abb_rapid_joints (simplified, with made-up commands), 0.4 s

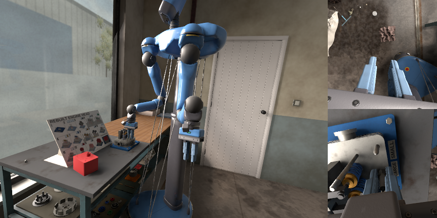R joints -3 -34 117 0 -83 149, 216 -209 78, 0 0 -100, -56 83 0, 14. L joints 51 -8 125 -1 -107 144, 286 471 226, 10 14 -98, 26 -96 -11, 24. Torso joints 834. Base. Camera 762 862 527, -62 -77 -17, -78 62 8
T_ROB_R: MoveAbsJ [-3.0,-34.3,117.1,0.0,-82.9,148.7], v10, fine, tool0;
T_ROB_R: g_MoveTo 14.5;
T_ROB_L: MoveAbsJ [50.7,-7.6,124.7,-0.6,-106.9,144.0], v10, fine, tool0;
T_ROB_L: g_MoveTo 24.2;
Set_torso [834.4];
Set_base [0.0,0.0,0.0];

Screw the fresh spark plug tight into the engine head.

T_ROB_R: MoveAbsJ [-2.7,-34.4,117.3,0.1,-82.9,169.7], v10, fine, tool0;
T_ROB_R: g_MoveTo 11.9;
Set_base [0.0,-0.1,0.0];
